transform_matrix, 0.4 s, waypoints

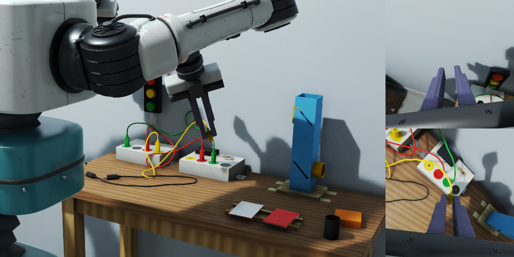R 554 -161 132, 39 -10 -92, 48 -83 30, 13. L 587 177 326, 71 29 -65, 37 -93 -1, 20. Base. Camera -644 -724 493, 86 44 -26, 46 -89 2
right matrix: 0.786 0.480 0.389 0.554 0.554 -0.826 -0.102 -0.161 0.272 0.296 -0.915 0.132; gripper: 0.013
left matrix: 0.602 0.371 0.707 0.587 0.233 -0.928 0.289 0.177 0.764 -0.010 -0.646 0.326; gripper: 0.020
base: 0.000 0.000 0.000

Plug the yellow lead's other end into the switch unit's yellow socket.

right matrix: 0.763 0.177 0.621 0.570 0.241 -0.970 -0.020 -0.110 0.599 0.165 -0.783 0.123; gripper: 0.000
left matrix: 0.603 0.372 0.706 0.588 0.233 -0.928 0.290 0.177 0.763 -0.010 -0.646 0.326
